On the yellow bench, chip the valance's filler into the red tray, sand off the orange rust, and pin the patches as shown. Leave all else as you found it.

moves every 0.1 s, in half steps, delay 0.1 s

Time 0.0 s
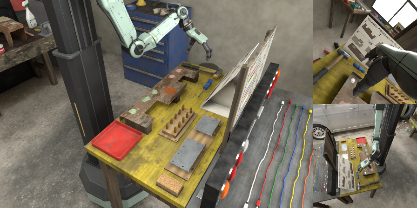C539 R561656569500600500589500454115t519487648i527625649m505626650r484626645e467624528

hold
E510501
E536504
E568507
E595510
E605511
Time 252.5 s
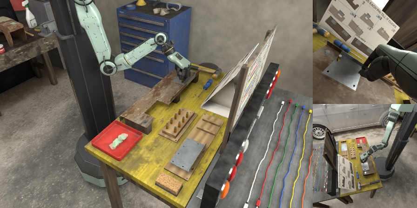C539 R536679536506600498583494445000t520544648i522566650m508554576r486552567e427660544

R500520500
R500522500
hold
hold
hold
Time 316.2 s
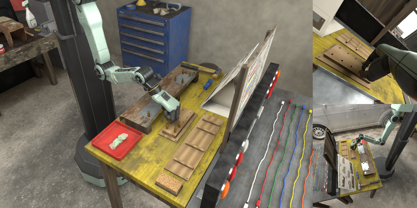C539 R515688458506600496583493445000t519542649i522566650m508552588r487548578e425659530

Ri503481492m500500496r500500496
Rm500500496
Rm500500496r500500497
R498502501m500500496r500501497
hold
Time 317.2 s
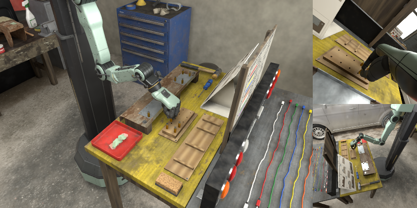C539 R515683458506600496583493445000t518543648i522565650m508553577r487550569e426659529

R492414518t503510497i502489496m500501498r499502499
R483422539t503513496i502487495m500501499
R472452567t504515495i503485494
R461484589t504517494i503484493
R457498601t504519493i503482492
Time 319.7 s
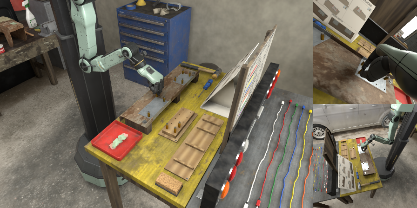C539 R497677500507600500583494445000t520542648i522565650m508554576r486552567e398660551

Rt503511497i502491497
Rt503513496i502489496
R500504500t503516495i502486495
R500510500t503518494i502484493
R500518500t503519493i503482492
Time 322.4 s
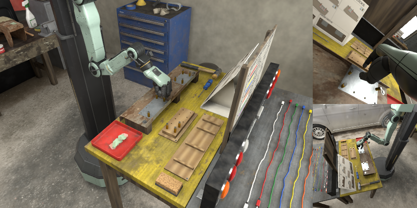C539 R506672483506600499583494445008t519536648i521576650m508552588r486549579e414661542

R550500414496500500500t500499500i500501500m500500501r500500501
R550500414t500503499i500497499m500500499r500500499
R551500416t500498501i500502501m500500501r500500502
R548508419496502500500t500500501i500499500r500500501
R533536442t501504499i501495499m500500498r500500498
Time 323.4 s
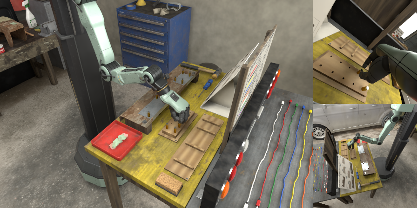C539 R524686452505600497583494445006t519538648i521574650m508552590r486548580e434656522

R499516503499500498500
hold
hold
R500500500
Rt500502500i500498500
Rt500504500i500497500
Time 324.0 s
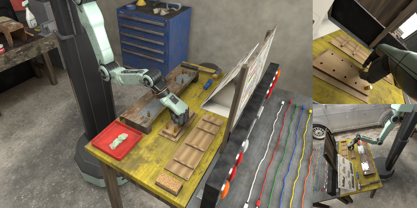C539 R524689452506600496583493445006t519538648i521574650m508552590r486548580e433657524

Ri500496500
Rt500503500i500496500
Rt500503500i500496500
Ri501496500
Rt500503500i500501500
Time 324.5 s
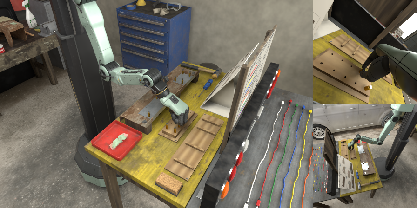C539 R524689452506600496583493445000t520542648i521569650m508552590r486548580e433657524

Rt500505499i501494498m500500499r500500499
Rt501512496i502486495m500500496r500500496
Rt502518493i504479492
Rm500500496r500500496
Rt502518494m500500496r500500497
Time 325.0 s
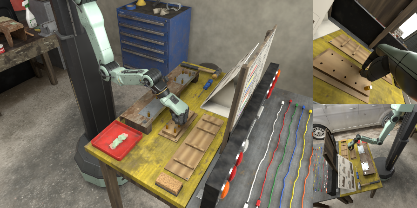C539 R524689452506600496583493445000t520545648i523567650m508552586r486548576e433657524

Rt502517494m500500496r500500497
Rm500500496r500500497
Rm500500496r500501497
R500490500
R500474500t503517494m500500496r500501497
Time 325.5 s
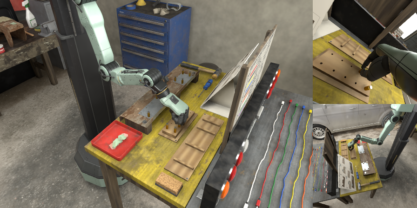C539 R524688452506600496583493445000t519545648i524567650m508552580r486549572e433657524

R500454500
R500434500t504517494m500501498r500501497
R494420506
R486414515
R469432534501494502500t505517494m500501499r500501499
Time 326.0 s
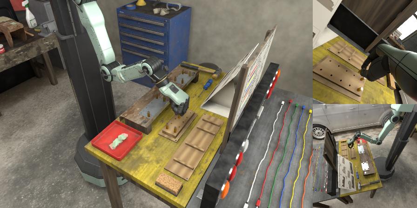C539 R523672453506600496583493444000t519545648i524567650m508553577r486551568e436656521

R451464556501482502500
R436490569500476500500
R430498575501478502500
R430500575503480501500
R433502576503480501500
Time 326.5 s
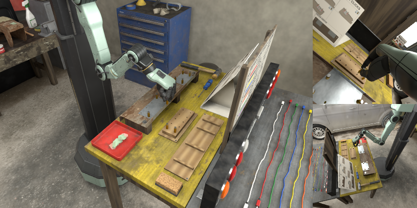C539 R508664470507600496591492459000t520545648i524567650m508554576r486551567e427659528

R432504574501478502500
R434504570501476502500
R446516559503480501500
R465538539
R482550522t506518494
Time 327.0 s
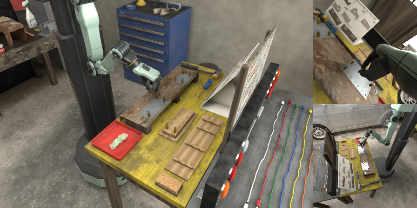C539 R491667488508600497597492476000t520545648i524567650m508554576r486551567e411661544

R495544507
R500528500501500502500
hold
R498502501
hold
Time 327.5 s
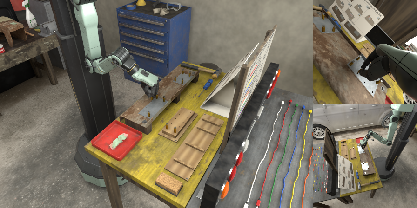C539 R490675490507600498597493477000t522545648i524567650m508554576r486551567e406661550

R500500500
hold
hold
R501500497
R501502495498500501500
R500504496
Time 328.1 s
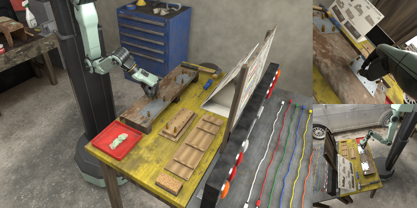C539 R490675490506600498597493477000t522545648i524567650m508554576r486551567e406661550

R500506500
R500510500
R500512500
R500508500
hold
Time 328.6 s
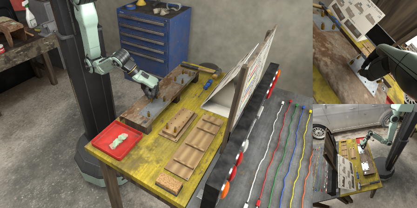C539 R490677489506600498597493477000t522545648i524567650m508554576r486551567e405660551

hold
R500510500
R500518500
R500522500
R500520500
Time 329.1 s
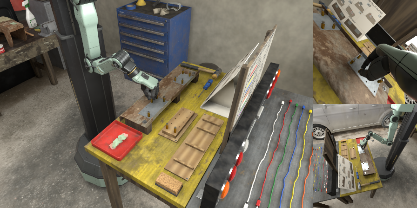C539 R490679489506600498597493477000t522545648i524567650m508554576r486551567e405660551

R500520500
R500520500
R500516500
hold
hold
R500512500t501509497i500491497
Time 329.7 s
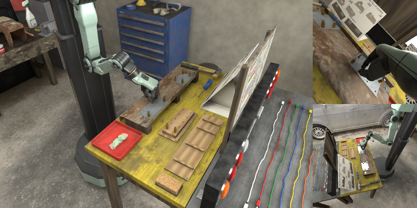C539 R490680489507600497597493477000t522545648i524567650m508554576r486551567e404660552

R500510500t500501500i500500501
R502506499t500499500i500501500
R501502497
R499502498t500499500i500501499
R500498500t500499500
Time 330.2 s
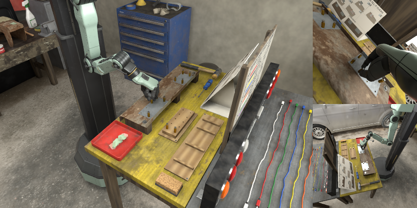C539 R490680489506600498597493477000t522543648i524569650m508554576r486551567e404660552

R500482500t500495500i500504500m500500501r500500501
R502464496t499494500i499505500m500499506r500498506
R512460477500506500500t498495500i497505500m500498509r500497508
R522466455500512500500t498498500m500498509r500497508
R534480430502518499500m500500507r500499506
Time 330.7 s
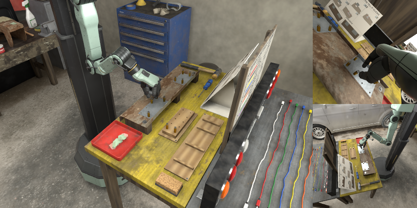C539 R492673486506600497596493473007t521537648i522575650m508552583r486549574e408661548

R542494413502522499500i499500500m500501505r500500505
R546500407500524500500m500500503
R544500408498524501500m500500502
R541500412497524499500
R539506420499524498500
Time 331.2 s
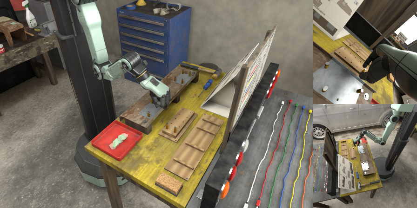C539 R503671462505600497588494454008t520537648i521576650m508552589r486548580e422660531

R530532439499518498500
R519560461
R509564483
R501552497
R499542503
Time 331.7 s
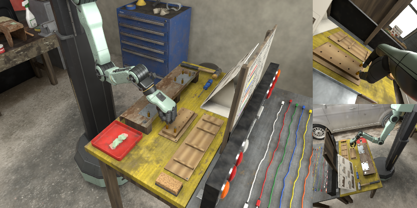C539 R509683449505600497583494445008t520537648i521576650m508552590r486548580e427658525

R499532503
R500518500
R500504500
hold
hold
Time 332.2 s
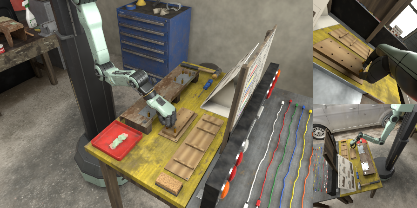C539 R509689450506600496583493445008t520537648i521576650m508552590r486548580e425659527

Rt499501500i500499500
Rt500504500i501496500
Rt500504500
Rt500504500i500495500
Rt500504500i500496500
Ri500496500
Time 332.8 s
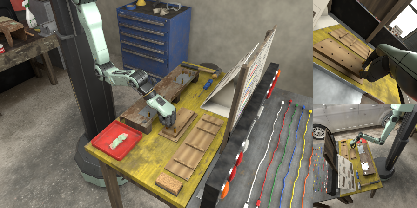C539 R509689450506600496583493445001t520541648i521571650m508552590r486548580e425659527

Rt500504500i501495500
Rt500503499i501496499
Rt501510497i502489496m500500497r500500497
Rt502517494i503482493m500499496r500500496
Rt502519493i503481492
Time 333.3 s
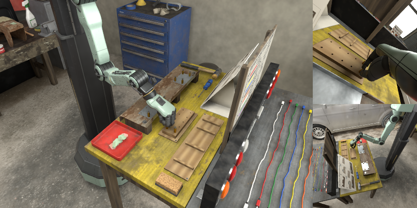C539 R509688450506600496583493445000t520544648i522568650m508552588r486548578e425659527

Rt502520493m500500496r500500496
Ri503481493m500500496
Rm500500496r500500497
Rm500500496r500501497
R500498500
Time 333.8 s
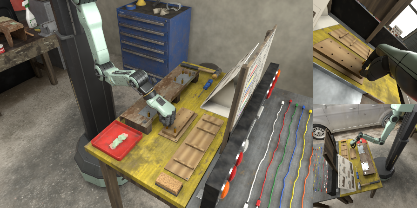C539 R509688450506600496583493445000t520545648i522567650m508552582r486548573e425659527

R500484500m500500496r500501497
R500466500
R500444500m500501497r500501497
R498428501
R490416510
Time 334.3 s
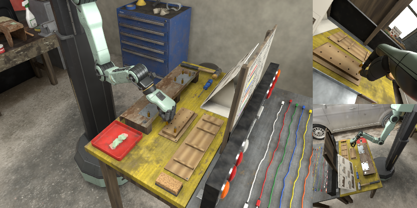C539 R509679450506600496583493445000t520545648i522567650m508553577r486550569e427659526

R481418523m500501499r500501499
R460446546501490502500
R442478568501480502500
R433496576500480500500
R431502577503480501500
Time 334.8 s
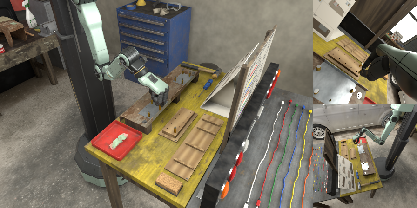C539 R499664461506600496588492453000t520545648i522567650m508554576r486551567e425659527

R434504575503480501500
R440508569501480502500
R457528550501486502500
R476546530
R489548513
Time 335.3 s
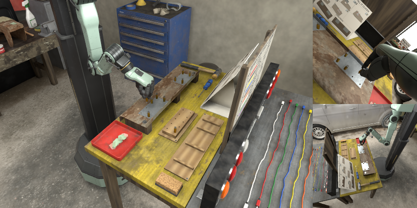C539 R484669479507600497594492467000t520545648i522567650m508554576r486551567e411661544

R498536504
R500520500
hold
hold
hold
R502500499503500501500
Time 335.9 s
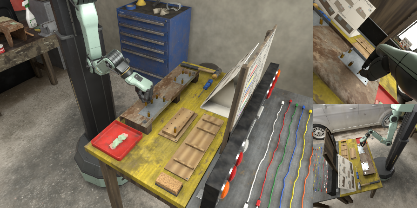C539 R483675480507600497594493467000t520545648i522567650m508554576r486551567e408661550

R502502499505500501500
R501504497
R500506500503500501500
R500510500
R500512500
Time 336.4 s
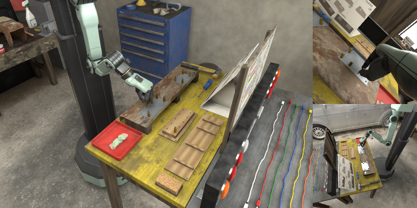C539 R483676480506600500594495466000t520545648i522567650m508554576r486551567e409661549

R500508500
hold
hold
R500510500
R500518500
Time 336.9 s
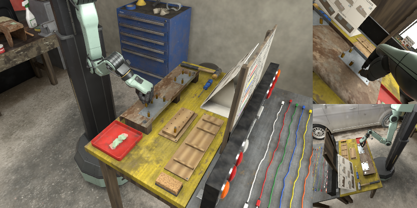C539 R483677479506600500594495466000t520545648i522567650m508554576r486551567e408661549

R498520501
R498520501
R500522500
R500520500
R500516500t504519493
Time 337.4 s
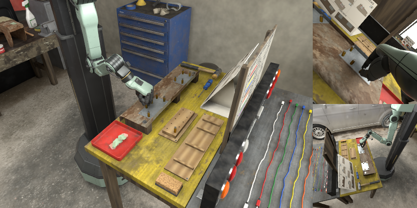C539 R483680479506600500594494466000t519545648i522567650m508554576r486551567e407661550

hold
Rt502519493
hold
Rt502514495i503485494
R500512500t501505499i501495499
R500510500t501500500i500501500
R500506500t500499500
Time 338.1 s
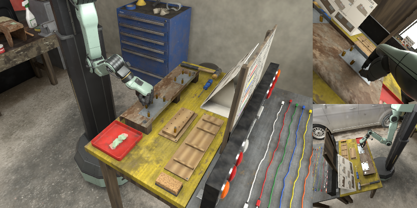C539 R483680479506600500594494466000t520544648i522567650m508554576r486551567e407661550

R500502500i499501500
Rt500499500i500501500
R500498500t500497500i499503500
R500484500t500494500i499507499m500499503r500499503
R503468498t500494500i499507499m500500505r500497507
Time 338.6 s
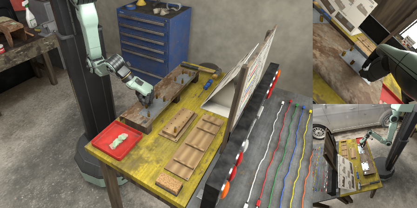C539 R483680480506600501594495466001t519542648i521570650m508554576r486551567e408661550

R514462485500504500500t500497500i499504500m500499509r500498509
R530464469500506500500r500498507
R548478452498508501500m499501505r500500505
R563492436498512501500i500499500m499500506r500500504
R569498431499514498500m500500503
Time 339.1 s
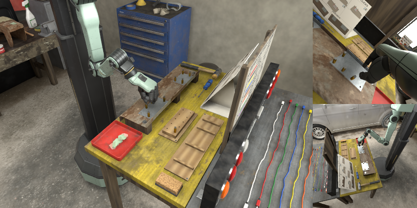C539 R490672473505600499592495462008t519537648i521576650m508553585r486548577e414661540

R569500431497514499500m500500502r500500501
R567500432497514499500m500500501
R567500432496514498500t500501500i500499500
R565504433496514498500t500503499i500497499m500499500r500500499
R561512437496514498500t500501500i500499500m500500501r501500500
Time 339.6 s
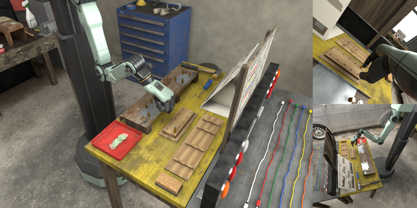C539 R508672453505600498587495450008t519537648i521575650m508553589r486548580e429658523

R542538457497510499500r500500501
R520562479t500499501r500500501
R505562493
R499550498
R498536501
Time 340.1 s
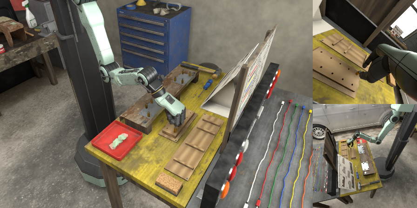C539 R518683443505600497583495445007t519538649i521574650m508553590r487548580e434656518

R498528501
R500516500
hold
hold
Rt500503500i500498500
Rt500506500i501495500
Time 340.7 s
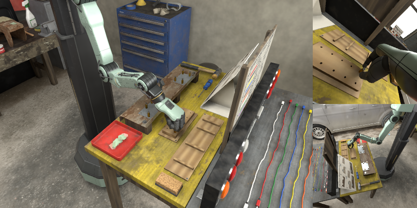C539 R518689443505600496583494445007t519538649i521574650m508553590r487548580e432656520

hold
Rt500506500i501495500
Rt500505500i500495500
Rt500504498i500495498m500500499r500500499
Rt501511496i502488496m500500496r500500497
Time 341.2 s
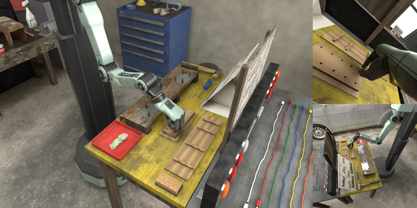C539 R518688443505600496583494445000t519544649i522570651m508553590r487548580e432656520

Rt502519492i503482492r500500496
Rt502520492i503481492m500500496
Rt503520493m500500496r500500496
Rm500500496
Rt502513496i502487496m500500496r500500497
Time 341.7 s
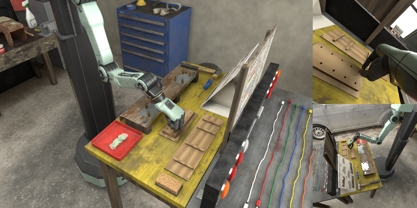C539 R518689443505600496583494445000t519545648i522568650m508553585r487548576e432656520

Rt502508498i501493498m500500496r500501497
R500498500m500500496r500501497
R500484500i501492497m500500497r500501497
R500466500m500500497r500501497
R500446500
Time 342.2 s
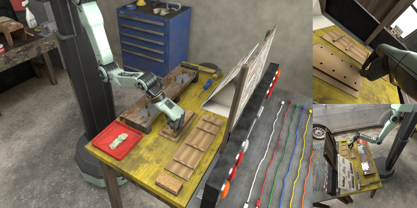C539 R518687443505600496583494445000t519544649i522568650m508553579r487550571e433656520

R498430501m500501498r500501498
R491418508500500500500t502510497i502491497r500502498
R478418515t502512496i502489496
R451446531t502514495i502487495
R426476545t502516495i502485495
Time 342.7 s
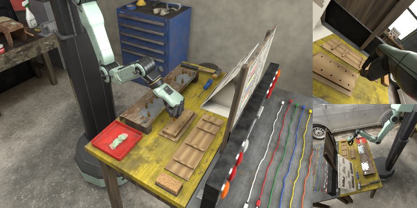C539 R516668445506600496583493445000t519545648i522568650m508554576r487552567e435655517

R414494552t503518494i503483494
R414500552t503520493i503481493
R414502552t503519493
R415502553
R415504553
